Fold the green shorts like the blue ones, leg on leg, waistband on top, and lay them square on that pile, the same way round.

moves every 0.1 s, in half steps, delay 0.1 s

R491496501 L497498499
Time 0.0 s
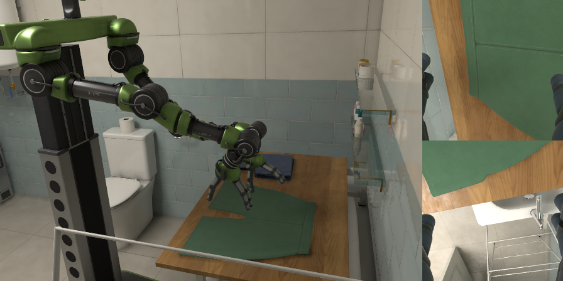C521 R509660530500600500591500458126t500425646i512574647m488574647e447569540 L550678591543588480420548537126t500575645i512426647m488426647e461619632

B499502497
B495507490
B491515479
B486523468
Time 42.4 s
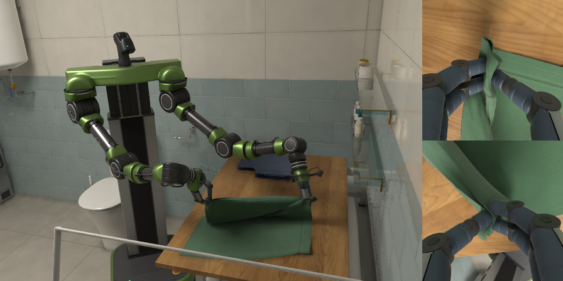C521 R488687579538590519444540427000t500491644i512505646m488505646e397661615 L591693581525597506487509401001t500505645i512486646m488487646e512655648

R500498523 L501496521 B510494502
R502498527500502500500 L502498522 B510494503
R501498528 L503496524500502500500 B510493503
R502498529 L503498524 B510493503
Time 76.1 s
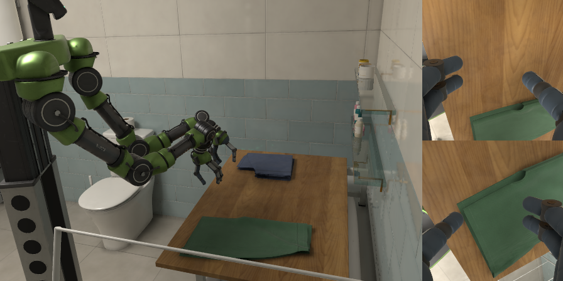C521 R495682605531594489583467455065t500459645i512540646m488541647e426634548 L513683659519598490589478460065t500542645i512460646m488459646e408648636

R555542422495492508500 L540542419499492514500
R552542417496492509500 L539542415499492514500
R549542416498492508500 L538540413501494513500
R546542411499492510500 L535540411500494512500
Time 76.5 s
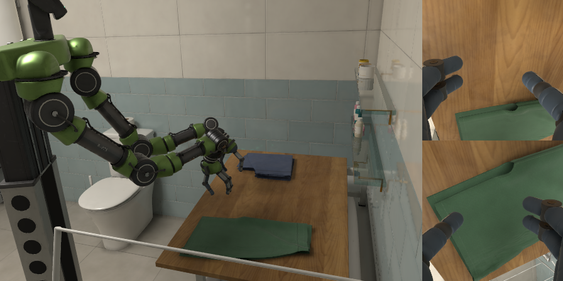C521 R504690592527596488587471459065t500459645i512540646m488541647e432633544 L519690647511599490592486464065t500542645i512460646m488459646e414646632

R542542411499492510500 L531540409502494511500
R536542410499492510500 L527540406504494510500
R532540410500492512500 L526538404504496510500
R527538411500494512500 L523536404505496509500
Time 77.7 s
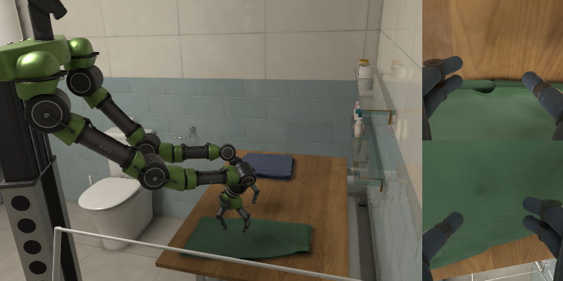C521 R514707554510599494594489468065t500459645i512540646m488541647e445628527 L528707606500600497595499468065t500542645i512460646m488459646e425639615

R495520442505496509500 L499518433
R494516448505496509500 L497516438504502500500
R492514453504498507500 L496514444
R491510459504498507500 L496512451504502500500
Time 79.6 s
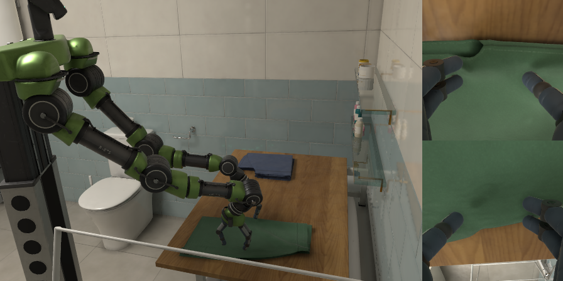C521 R513712540502600499596498471065t500459645i512540646m488541647e448626521 L527712589499600501595501468065t500542645i512460646m488459646e427637608

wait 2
L498500501
R495500499
Re503502501 L497502499
R495504499 L497504499
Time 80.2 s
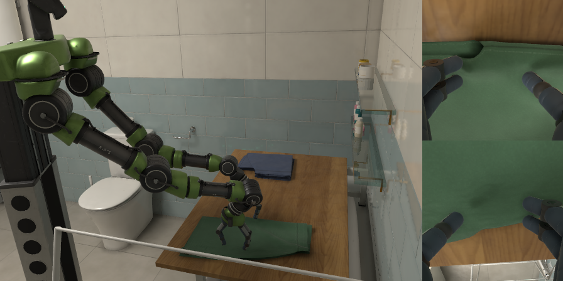C521 R512713540502600499596498471065t500459645i512540646m488541647e448626521 L527712589499600501595501468065t500542645i512460646m488459646e428637608

R497504499e503504501 L497506499
R497506499e505502501 L497506499
R497508499e505504501 L498508501
R496508500e505506501 L498508501
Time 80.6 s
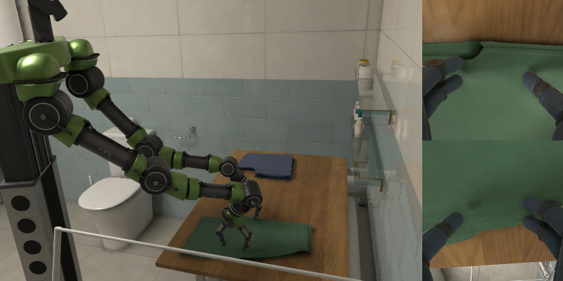C521 R513714540502600499596498471065t500459645i512540646m488541647e448628521 L527714589499600501595501468065t500542645i512460646m488459646e427639608

R496508500e505506501 L498510501
R496510500e505506501 L497510499
R496510500e505506501 L497512499
R496510500e505506501 L497512499
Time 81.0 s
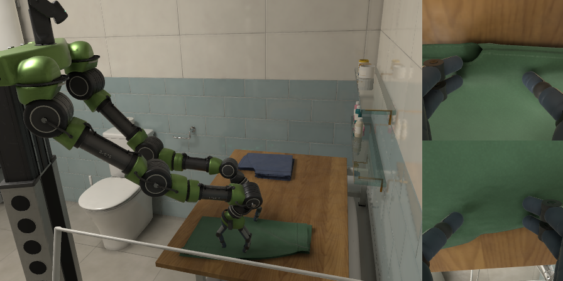C521 R512716540502600499596498471065t500459645i512540646m488541647e448630521 L527716589499600501595501468065t500542645i512460646m488459646e427641608

R497510499e505504501 L497512499
R497510499e505504501 L498510501
R497510499e505504501 L498510501
R496510500e505504501 L498508501
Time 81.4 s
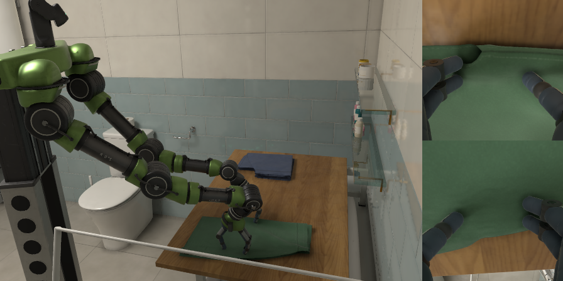C521 R513718540502600499596498471065t500459645i512540646m488541647e448632521 L527718589499600501595502467065t500542645i512460646m488459646e428643608

R496508500e505502501 L497508499
R496506500e505502501 L497506499
R496506500 L496506500
R496506500t500499501 L496506500
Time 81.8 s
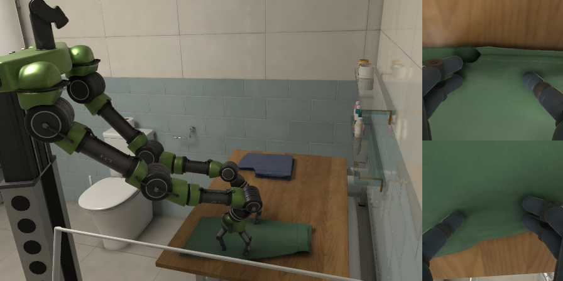C521 R512719540502600499596498471065t500459645i512540646m488541647e448634521 L527719589499600501595501468065t500542645i512460646m488459646e427645608

hold
R497498499i500501501 L498498501
hold
hold
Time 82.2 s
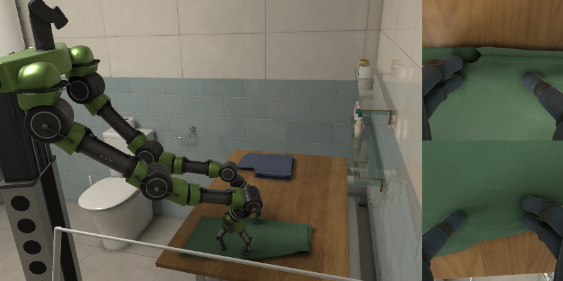C521 R513719540502600500596498471065t500458646i512541647m488541647e448633521 L527719589499600500595501468066t500542645i512460646m488460646e427645608

hold
Rt500499500i500501500
L497500499t500500501m500499501
R496502500 L497504499
R496504500
L497506499m500499500
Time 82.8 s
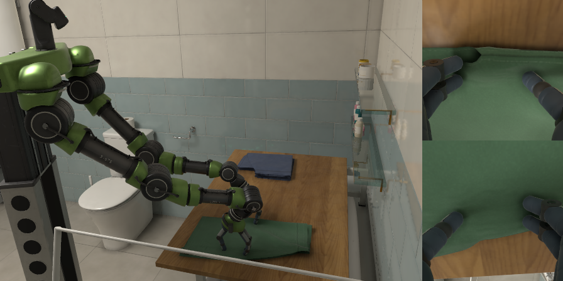C521 R513719540502600500596498471065t500458646i512541647m488541647e448634521 L527719589499600500595501468065t500542646i512460646m488459647e428645608

R496506500
Rt500498500i500501499 Lt500501500
L497508499
hold
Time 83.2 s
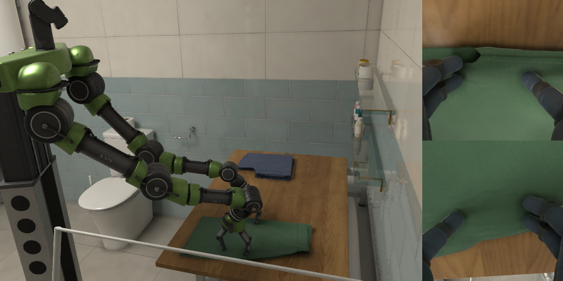C521 R513719540502600500596498471066t500458645i512541646m488541647e448633521 L528719589499600500595501468065t500541646i512460646m488459647e428645608

Rt500498500
Lt500502500
hold
L496506500
Rt500497500i500500501 Lt500502500
hold
Lt500502500
Rt500505500i500495500m500495500 Lt500496500i500505500m500505500
Lt500495500
Ri500495500m500495500 L497508499i500505500m500505500
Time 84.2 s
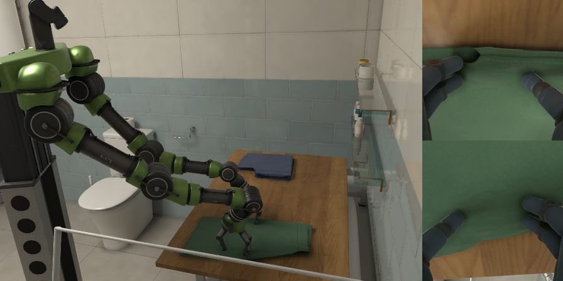C521 R513719540502600500596498471062t500460645i512539647m488539647e448633521 L528719589499600500595501468062t500540645i512462646m488460647e428645608

Rt500505500i500495500m500495500 Lt500495500i500505500m500505500
R497506499t500505500i500495500m500495500 Lt500495500i500505500m500505500
Ri500495500m500495500 Lt500495500i500505500m500505500
Rt500505500i500495500m500495500 Lt500495500i500505500m500505500
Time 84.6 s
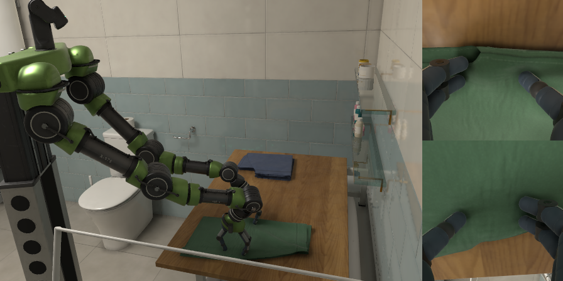C521 R513719540502600500596498471056t500462645i512535647m488535647e449633521 L528719589499600500595501468055t500537645i512467646m488463647e428644608

Ri500495500m500495500 Lt500495500i500505500m500505500
R497504499t500505501i500495500m500495500 Lt500495500i500505500m500505500
Ri500495500m500495500 Lt500495500i500505500m500500501
Rt500505500i500495500m500495500 Lt500495500i500505500m500499500
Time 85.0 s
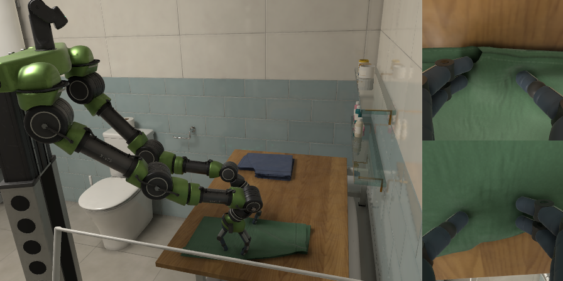C521 R513719540502600500596498471050t500465646i512532647m488531647e449633521 L528719589499600500595501467048t500534645i512472647m488464647e428644608

Rt500505500i500495500m500495500 Lt500495500i500505500
Rt500501500i500494500m500495500 Lt500495500i500505500
Rt500499500m500495500 Lt500495500i500505500
R495506499i500494500m500495500 Lt500495500i500505500
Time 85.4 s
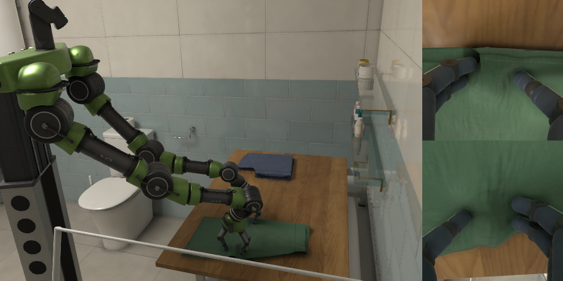C521 R513719540502600500596498471045t500465646i512527647m488527647e449632521 L528719589499600500595501468044t500531646i512476647m488464646e428644608

Ri500494500m500495500 Lt500495500i500506500
Ri500494500m500495500 Lt500495500i500506499
Ri500494500m500495500 Lt500499500i500507499
Ri500494499m500494500 Li500507499
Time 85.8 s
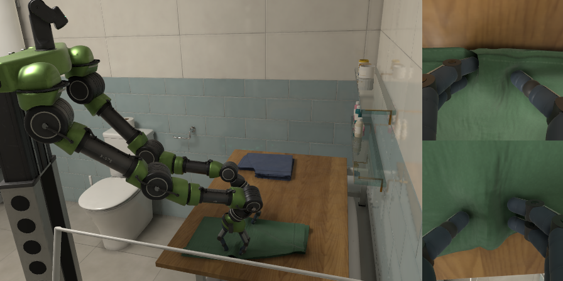C521 R513719540502600500596498471041t500465645i512523647m488523647e449633521 L528719589499600500595501468041t500529646i512478647m488465646e428644608

Ri500493499m500494500
Rm500494500 Lt500494499i500505498m500503500
Ri500495500m500494500 Lt500483495i500513495m500512498
Ri500495500m500494500 Lt500473490i500521492m500520496
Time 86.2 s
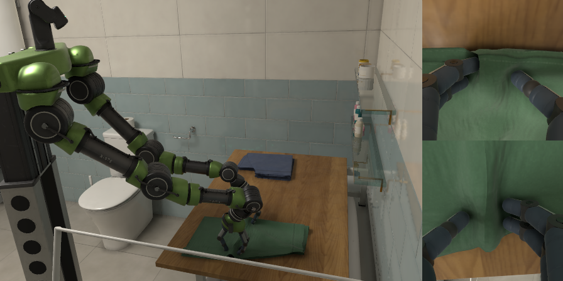C521 R513719540502600500596498471035t500465645i512518647m488517647e449633521 L528719589499600500595501468033t500525645i512481646m488469646e428644608

Ri500495500m500494500 Lt500473488i500522491m500521495
Ri500495500m500494500 Lt500480492i500519493m500516496
R495504499i500495500m500494500 L497506502t500486495i500518493m500512497
Ri500495500m500494499 Lt500488496i500519493
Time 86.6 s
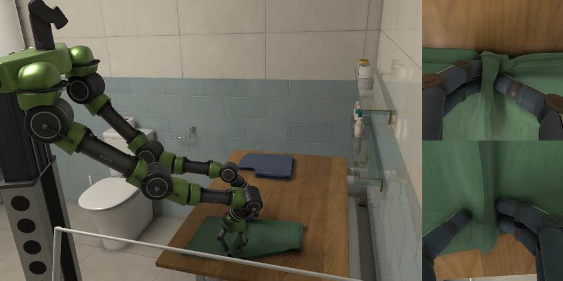C521 R513719540502600500596498471029t500465645i512512647m488512647e449633521 L528719589499600500595501468002t500507638i512489644m488485643e428644608

R495506499i500495500m500494499 L497508502t500487495i500520492m500509497
Ri500495500m500494500 Li500521492m500510497
Ri500495500m500495500 Lt500486494i500521491
Ri500495500m500494500 Li500522491m500510497
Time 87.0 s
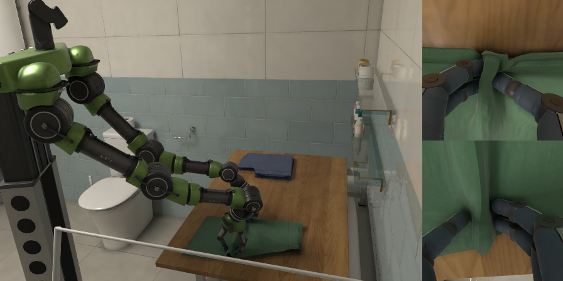C521 R513719540502600500596498471023t500465645i512506647m488506647e449633521 L528719589499600500595501468001t500506640i512490646m488486643e428644608

Ri500495500m500494500 Lt500485493i500522490m500511496
Ri500495500
R495508499t500510498i500493497m500493496 L496508505i500522490m500512496
Rt500522494i500486492m500486492
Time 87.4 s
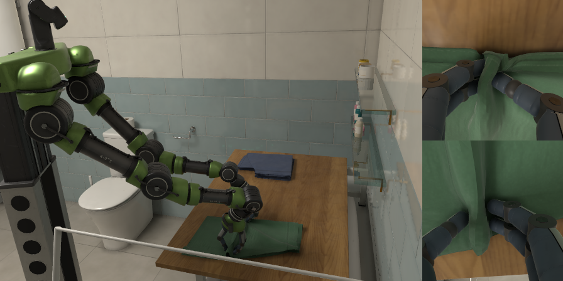C521 R513719540502600500596498471017t500467645i512501646m488501646e449633521 L528719588499600500595501467000t500506640i512491646m488487643e428644608

Rt500531489i500480488m500480488 Lt500485492
R497504499m500483490 Lt500484492i500522489
Ri500483491m500483491 L497508502
hold
R497506499t500523492 Li500523489
Ri500483490m500483490 Lm500512495
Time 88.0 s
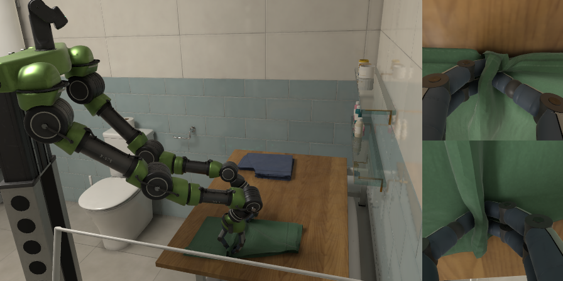C521 R513719540502600500596498471004t500475643i512497644m488496644e449633521 L528719589499600500595501467000t500506640i512491646m488487644e428644608

hold
Rt500524491
Lt500483492
R496504498
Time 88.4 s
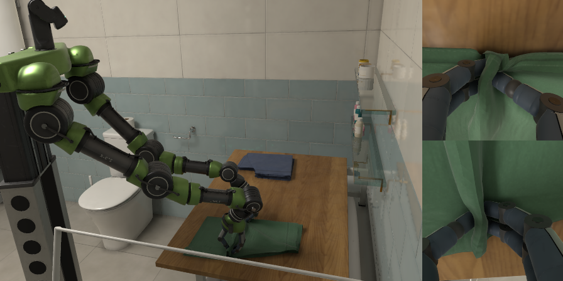C521 R513719540502600500596498471004t500475643i512497644m488496644e449632521 L528719589499600500595501467000t500506641i512491647m488487644e428644608

Lt500483491
Li500524488
R496506500 Lm500513495
L495508503
hold
Lt500483491
hold
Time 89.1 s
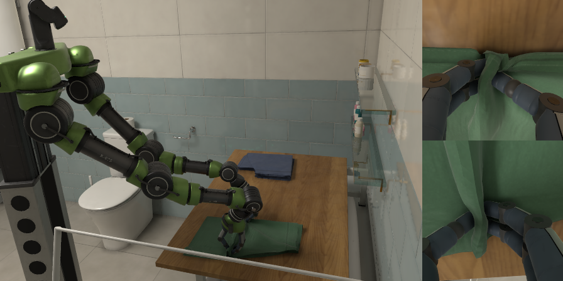C521 R513719540502600500596498471004t500475643i512497644m488496644e449632521 L528719589499600500595501467000t500506641i512491647m488487644e428644608

hold
R496504498
hold
Ri500483490
R497506499
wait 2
L498508504
hold
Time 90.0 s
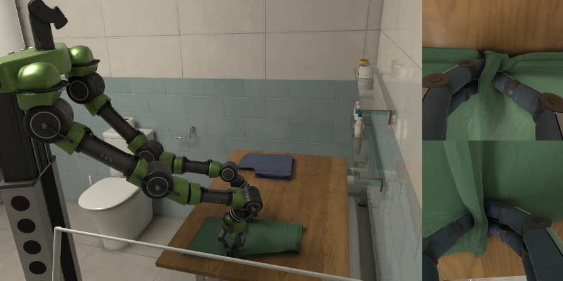C521 R513719540502600500596498471004t500475643i512497644m488496644e449632521 L528719589499600500595501467000t500506641i512491647m488488644e428644608

R495504499
hold
hold
hold
hold
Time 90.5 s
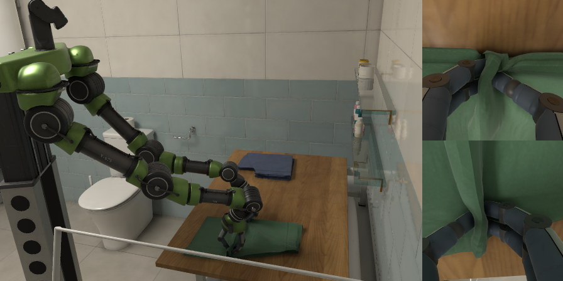C521 R513719540502600500596498471004t500475643i512497644m488496644e449633521 L528719589499600500595501467000t500506641i512491647m488487644e428644608

hold
R497496499e507482500 L495500503e503488501
R497482499e507466500 L495484503e503472501
R497460499e503454501 L497464502e503456501
R495440499e497452499 L499442503e503446501
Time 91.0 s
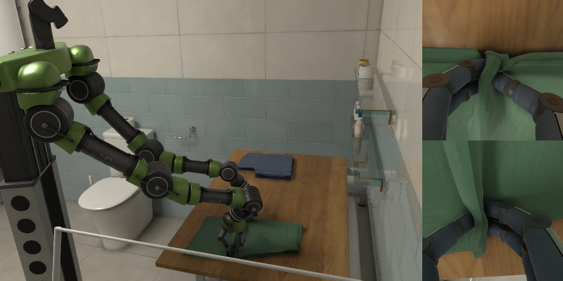C521 R513717540502600500596498471004t500476643i512497644m488496644e449630521 L527717589498600500595502467000t500505641i512492646m488489644e428642608

R495432499e497448499 L498432501e503442501
R492434498e500444500 L497432502e503442501
R493440500e505438501 L496440500e504440500
R495448499e513430502 L498450501e509438499
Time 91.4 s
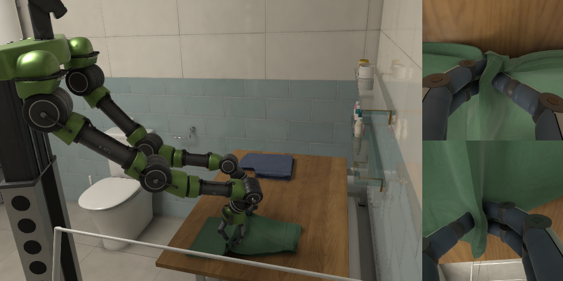C521 R513708540502600499596498471004t500476643i512497644m488497644e447623521 L527708589499600500595501467000t500505641i512492646m488489644e427633608

R497464499e518432503 L498464501e511444498
Re515450502
hold
hold
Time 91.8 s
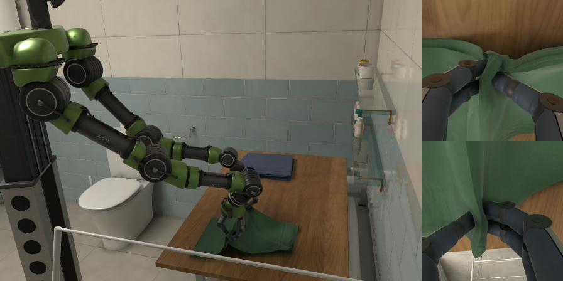C521 R513703540502600499596498471004t500476643i512497644m488497644e449615521 L527703589498600500595502467000t500505641i512492646m488489644e428627608

hold
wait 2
R495490499e507486500 L498492501
R495478499e507474500 L498480501e507478500
R495462499e507458500 L498462501e507460500
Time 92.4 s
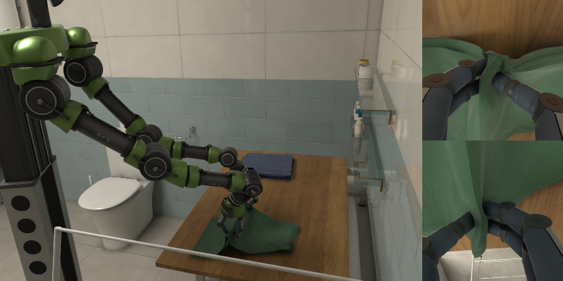C521 R513703540502600499596498471004t500476643i512497644m488497644e449614521 L527702589498600500595502467000t500505641i512492646m488489644e428626608

R495444499e504448500 L498444501e504450500
R495430499e499448498 L497430502e503444501
R495430499e500444500 L497432502e503442501
R495434499e503442501 L497436502e504440500
